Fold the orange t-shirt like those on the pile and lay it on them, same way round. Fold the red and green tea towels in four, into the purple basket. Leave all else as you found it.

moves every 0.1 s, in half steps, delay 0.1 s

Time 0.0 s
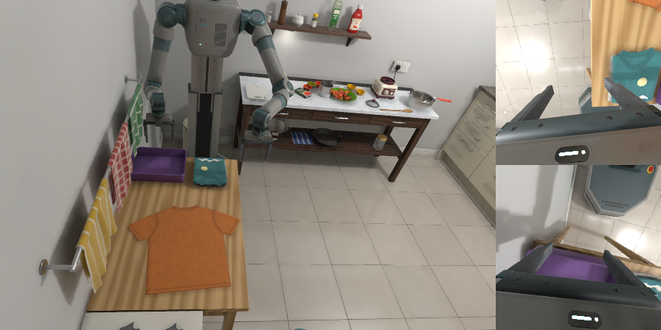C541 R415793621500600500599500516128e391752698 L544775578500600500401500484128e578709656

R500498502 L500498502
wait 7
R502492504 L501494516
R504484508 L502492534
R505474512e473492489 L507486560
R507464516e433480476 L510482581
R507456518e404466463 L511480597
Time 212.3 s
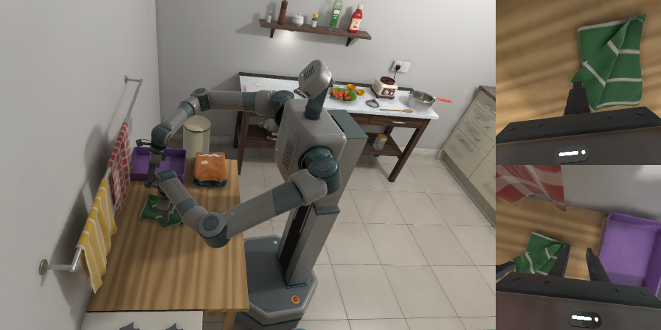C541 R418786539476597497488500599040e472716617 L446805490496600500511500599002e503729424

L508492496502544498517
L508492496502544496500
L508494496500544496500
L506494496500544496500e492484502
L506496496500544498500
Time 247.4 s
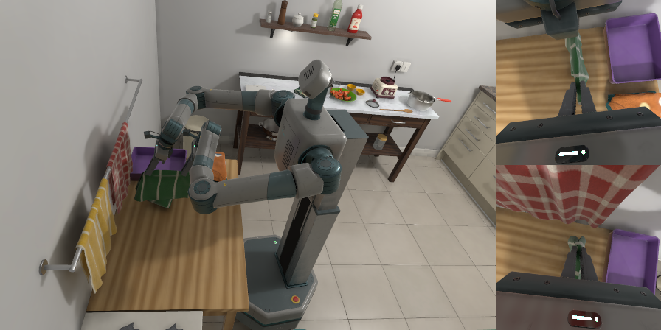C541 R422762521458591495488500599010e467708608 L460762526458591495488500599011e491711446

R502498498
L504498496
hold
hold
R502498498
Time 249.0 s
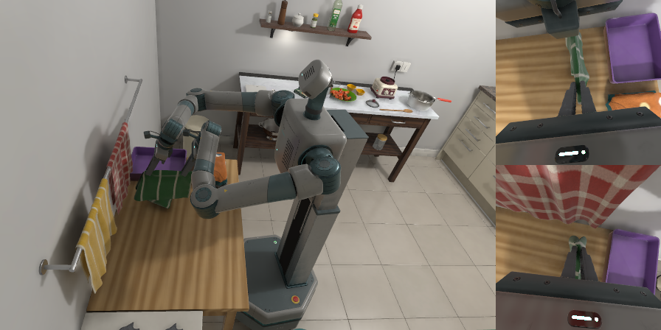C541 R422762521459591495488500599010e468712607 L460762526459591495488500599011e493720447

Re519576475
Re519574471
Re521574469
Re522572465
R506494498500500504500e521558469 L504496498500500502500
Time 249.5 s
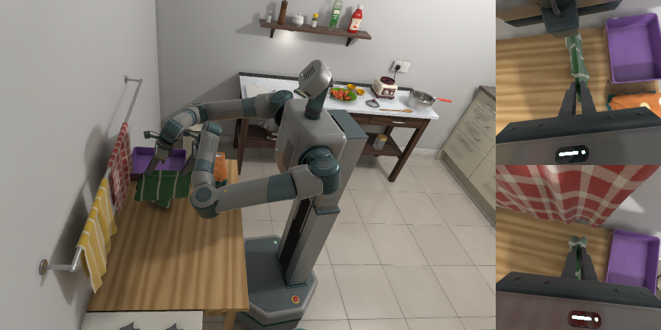C541 R422762521459591494488500599010e472728602 L460762526458591495488500599011e493720447

R510488496500500506500e517542477 L508498496500500506500e496488492
R516480493498500510500e510526490 L514498493501500512500e497488488
R520472489497500514500e506514496 L518498491501500516500
R525464487495500520500 L524496489501500520500
R531454483493498524500 L527496485499500524500
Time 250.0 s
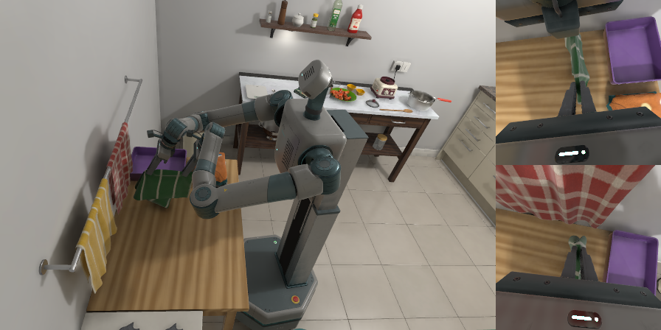C541 R424759520453588493488501599010e475737598 L462762525452588495488499599011e493718445

R535450482493498526500 L527496483499500528500
R537448480493498528500 L527496483499500530500
R535450480493500528500 L523496481499500532500
R535452478491500528500 L519498479499502532500
R535454478491498528500 L513498477499502532500
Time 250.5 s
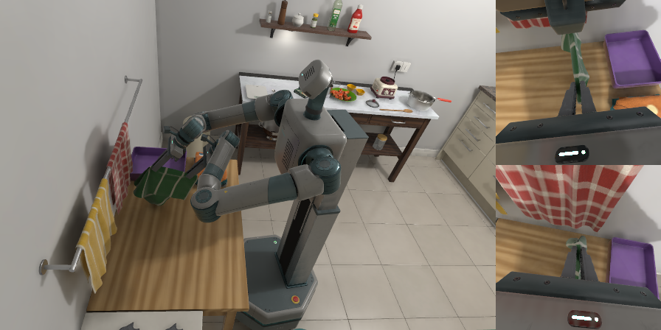C541 R430750517438578489486504599010e475737599 L467762522436577495489497599011e494720444

R535456478493498530500 L509498476499502532500
R535458478495498530500 L505496476499502532500e503502482
R535458478495498530500 L503498476499502532500e503500482
R535460478493498530500 L501498474499502532500e503500482
R533462479493496530500 L501500474499502532500e505504482
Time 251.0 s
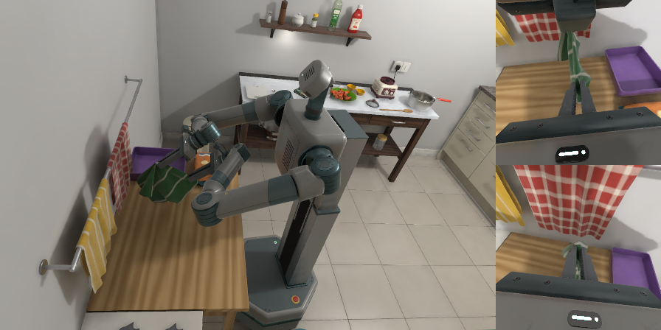C541 R438740512422560484484505599010e475738596 L468762517418558496491495600011e495722440

R533464479493498530500 L503502474499502532500
R531464479495498530500 L503502476499504532500e529552471
R529464479493498530500 L503502474499502532500e542578462
R527466479493498530500 L503500472497502532500e546580458
R525468479495498530500 L501494472498502534500e540562462
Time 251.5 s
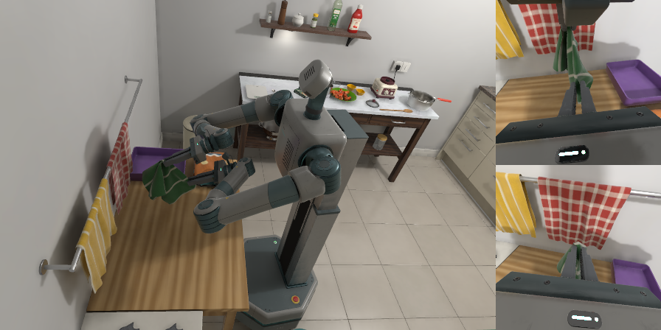C541 R444733508412542480481506598010e475739593 L468762512408539497494494600011e499729436

R523470479495498530500 L501492474498502534500e536550464
R521470479497498530500 L495492476498502534500e536544464
R519470479497500530500e509520484 L489490474495500532500e536542462
R519472479497500532500e519536481 L483490475495500532500e538538460
R519474479495500532500e527550485 L475490473495500532500e538534458
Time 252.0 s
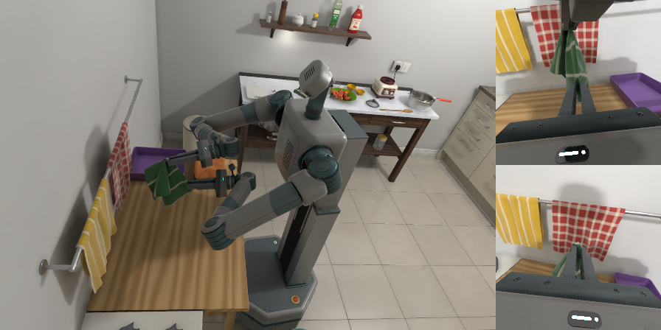C541 R448727504405521478478505598010e475741589 L467761507401516498497495600011e507740429

R517474481495500532500e532552489 L471490473495502532500e538532458
R517474481495500530500e534552492 L467490473495502532500e538528458
R515478483497500528500e532546495 L469490477495502528500e534524464
R511480485497500524500e528536497 L471492479497500524500e527518473
R510486490499500520500e522528501 L477494483497500518500e521514481
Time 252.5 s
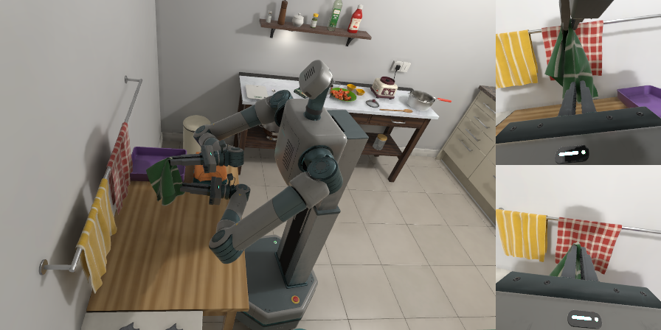C541 R451722500403499478478503597010e482751586 L460759501400493498498498600011e515747421

R506488492499500514500e520524503 L481494487499500514500e519514485
R504492496498500510500e514518503 L490496492498500510500e516510489
Re508510504
hold
hold
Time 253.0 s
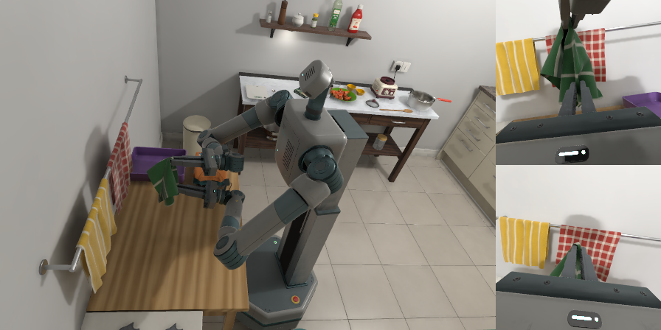C541 R452720498403489478478502597010e486756586 L456758499402482498498499600011e519750418

hold
hold
hold
hold
hold
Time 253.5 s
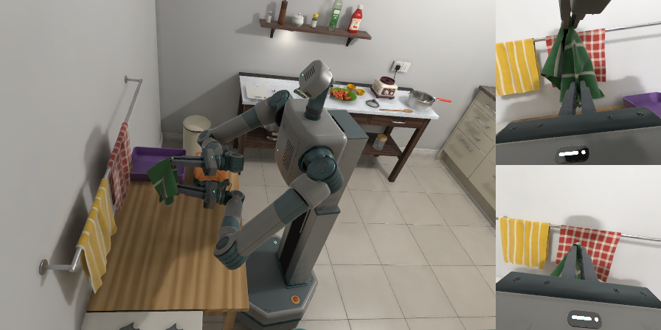C541 R452720498403489478477502597010e486756586 L456758498402482498498499600011e519750418

hold
hold
R504498500
hold
hold
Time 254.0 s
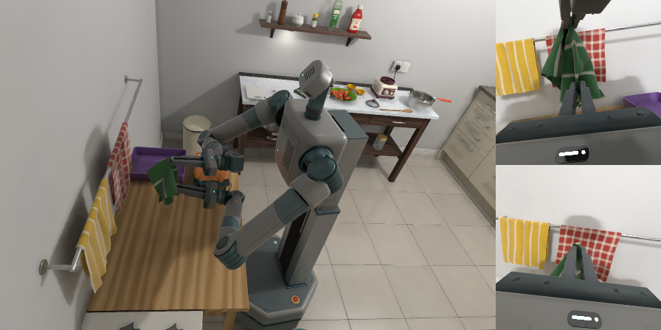C541 R452720498403489478477502597010e486756586 L456758499402482498498499600011e519750418

hold
hold
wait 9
Le488486503
Le470468509
Le457452516
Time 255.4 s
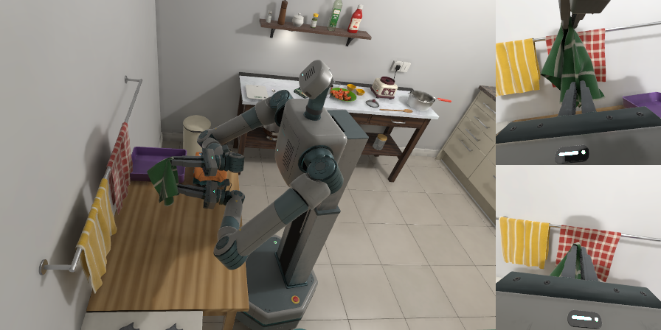C541 R452720498403489478477502597010e486756586 L456758498402482498498499600011e519750418

Le451446522
Le451446526
R502498502502500498500 L504498504502500498500e457452526
R500500504502500496500e508510502 L508500506502500494500e469464521
R498502506502498490500e514516503 L514500509502500490500e481478515
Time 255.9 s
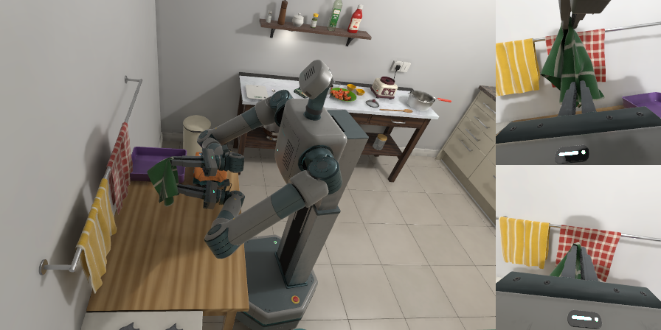C541 R452720498403489478478501597010e486756586 L456758499402482498498499600011e509739423

R498506508501498486500e518522503 L523502513503502486500e492492508
R497508512501498482500e512514503 L529502519503502482500e498500506
R495510514501498478500 L533504521505502480500e500504506
R493514518501498474500 L535504524505502476500
R493518520503498472500 L537504526507504474500
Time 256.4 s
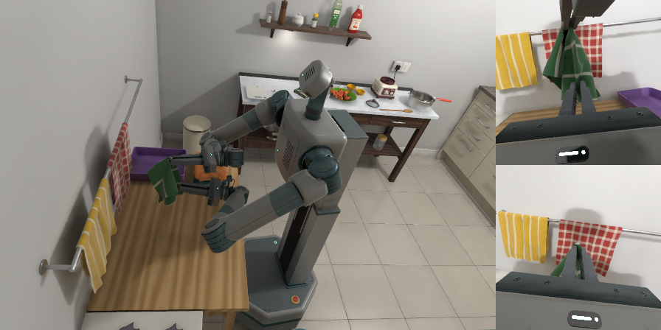C541 R451722500403500476476503597010e488759586 L460759502400493499499497600011e507737425

R493520520503498470500 L535504528507504472500
R491520520503498470500 L535504528507504472500
R491520520503498468500 L531502529507504472500e497504512
R491520520503496468500 L527502527507504472500e495500512
R491520520503498468500 L523500527505502470500e493498514
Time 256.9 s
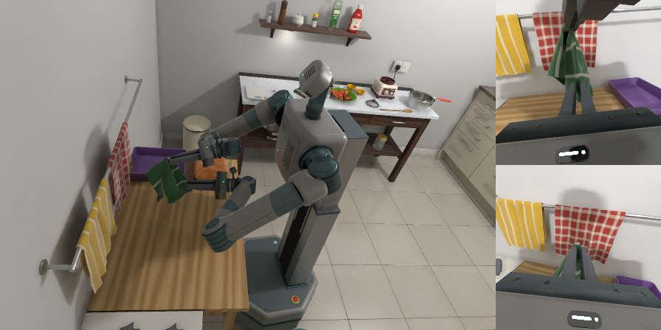C541 R449726504406522475476507597010e487758587 L467760507401513502500492600011e507739428

R489520521503498470500 L523500525505500470500e495502516
R489520521503500470500 L523496525505500470500e495502518
R489522523505500470500 L521496525505500470500e495502520
R487524523505502470500 L521492525503500470500
R487524523505502468500 L519492523503500470500
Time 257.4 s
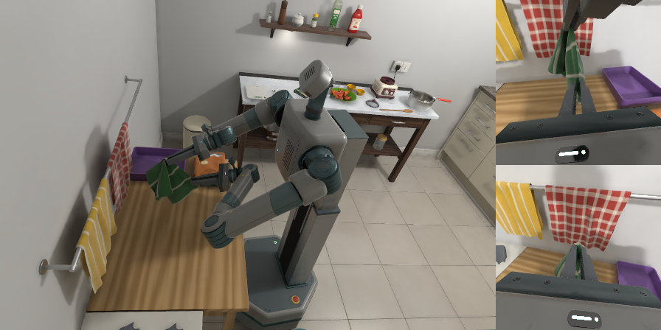C541 R446732509414544474476510597010e486756588 L472760513406535503499489599011e506739432

R487526521503500468500e488484511 L517490523505500472500e473462523
R487526521503500468500e479470523 L515490523505500472500e461436522
R487526521503500470500e475462533 L513488521505500470500e465440518
R489526521505500470500e477462531 L513490521503500468500e481466513
R491526520505500470500e479464529 L511490520503500468500e486476511
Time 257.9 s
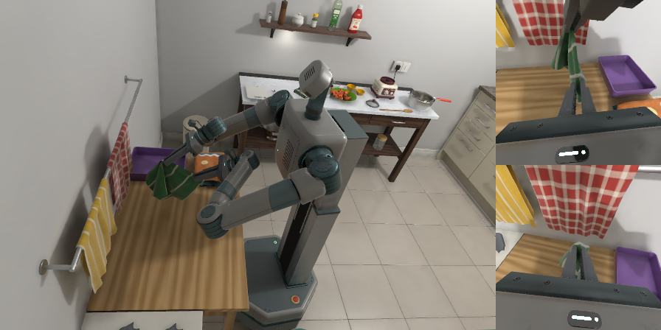C541 R442738513427564476480513597010e483751591 L475759518416554504496486599011e500732438

R495528518507500470500e481464525 L509490518503500470500e482464511
R495530516507502470500e481466523 L509492518501500470500e478450509
R495530516507502470500e485468519 L507492518501500470500e476440507
R497532516507502470500e485466519 L507492516499500470500e476436505
R497532516509500470500e483464521 L507490514501498470500e478432503
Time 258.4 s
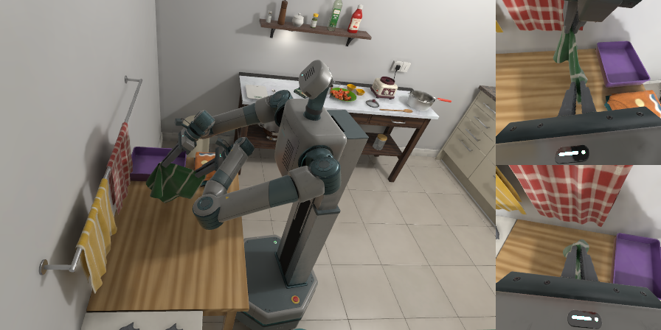C541 R440744518443579480483513598010e478744597 L476757522431572505493487599011e496724441

R499532514509500470500e483460523 L507492514501498470500e480432503
R499530512509500472500e483458523 L507490514501498472500e482432501
R501528512507502474500e485462521 L507492512499500474500e486440499
R500526510505502478500e489468517 L506492510499500478500e490450498
R502520506503500482500e491474512 L506494508499500482500e494460496
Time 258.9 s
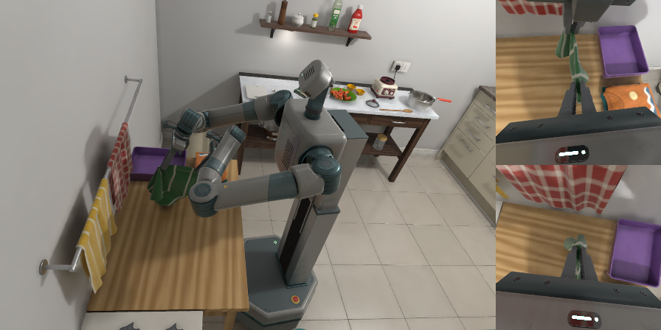C541 R439752521461591485487510599010e475736601 L477756525447585504489489599011e492710442

R502514506503500486500e492478510 L504494504501500486500e496466496
R502508502e494484506
L504496500
L504498500
hold
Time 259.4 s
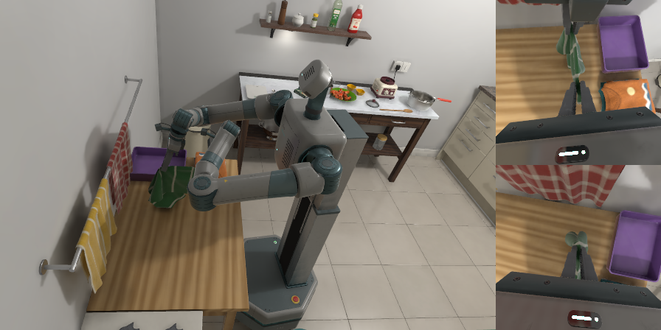C541 R439755522470595487488509599010e473731603 L477755527456590504488490599011e490703442

hold
hold
hold
hold
hold
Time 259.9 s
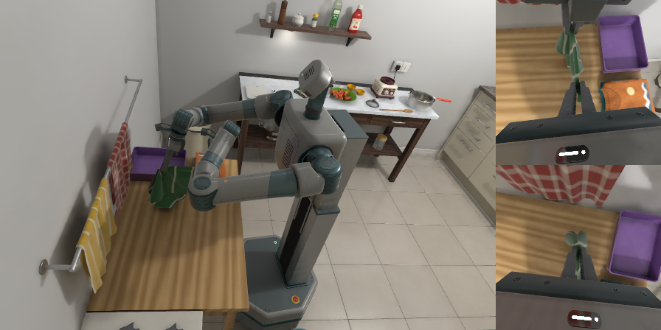C541 R439755522470595487488509599010e474731604 L477755527456590504488490599011e490703442

hold
hold
hold
hold
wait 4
R504506498502500500500e498496500 L504506498e500490496
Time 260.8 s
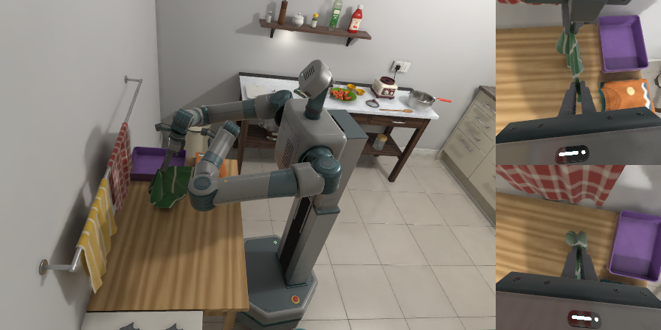C541 R439755522470595487488509599010e474731604 L477755527456590504488490599011e490703442

R504516496e496492504 L504516496e502484492
R504528494504500500500e494486506 L504528492e501482488
R502538490506500500500e494482506 L503540488500500498500e501498484
R503550486506500502500e492480502 L503550484e507518480
R503558482508500502500e492482496 L505558482502498498500e511534475
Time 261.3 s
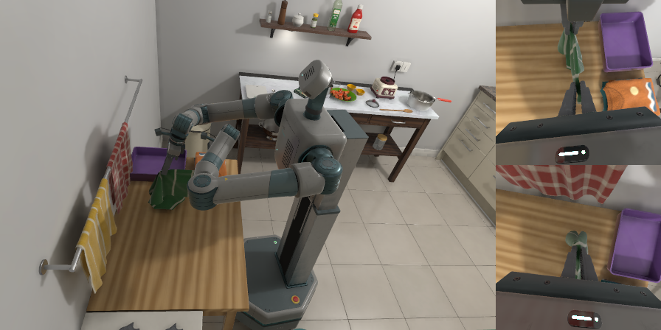C541 R439760521470595490488507599010e473729604 L477761526456590504488490599011e490701441

R505562478508500502500e492488490 L507562478502498498500
R505562476506500502500e495500480 L507564476502500498500
R507564474506500502500 L507564474
R507562472506500502500 L507562470502500498500
R507560468506500502500 L506560466
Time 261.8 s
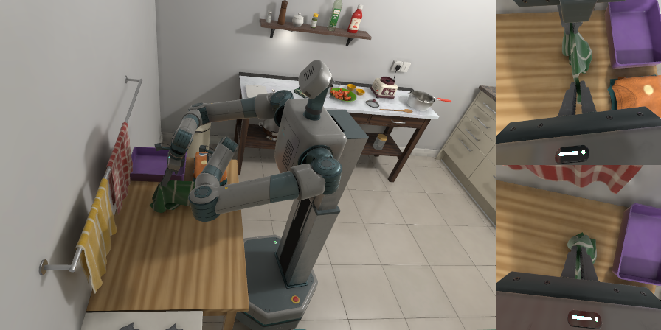C541 R440774517470595495488501599010e472728602 L478774521457590504488490599011e493709436

R506560464508500500500 L508558464502500498500
R506556464508500502500 L508558462504500498500e530548451
R506556462508500502500 L508556462e532548451
R508554460506500502500 L508556460504500500500
R508554458506500502500 L508554458504500500500
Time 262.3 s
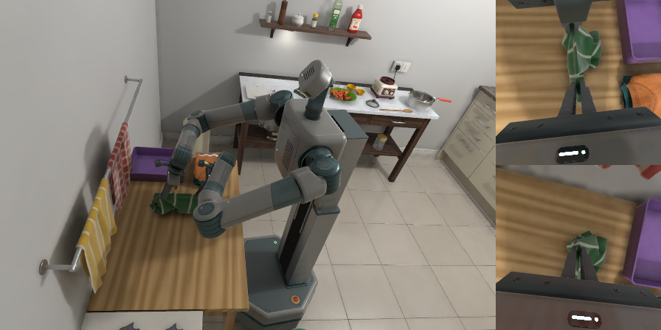C541 R441787509469595501488495599010e472734593 L479787513459591506487488598011e498718427

R508552456506498502500 L508552456
R508550454506498502500 L508550454504500498500
R508546454506500502500 L508548452504500498500
R508546452508500502500 L510546450504500498500
R508542450508500502500 L510542448504502500500e539512440
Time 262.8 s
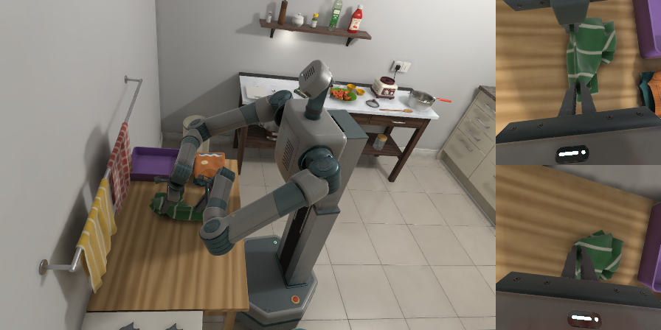C541 R442799499469595505488491599010e474738581 L480799504460591509487485598011e506726415

R508540448508500502500 L510538448506500500500e539506440
R508534450506500502500 L508534450506500498500e540506444
R508528454504500502500 L508528456e536504450
R506520464504500502500 L506520464
R505512474 L505514474502500500500
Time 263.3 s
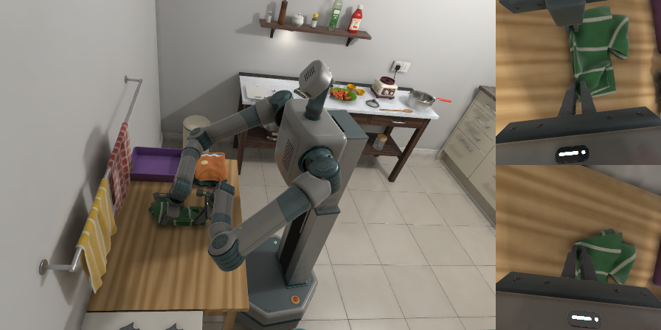C541 R443807488468594511488485598010e476741565 L482807492461591512487482598011e515728402

R503506486 L503508486
hold
R502500500
hold
hold
hold
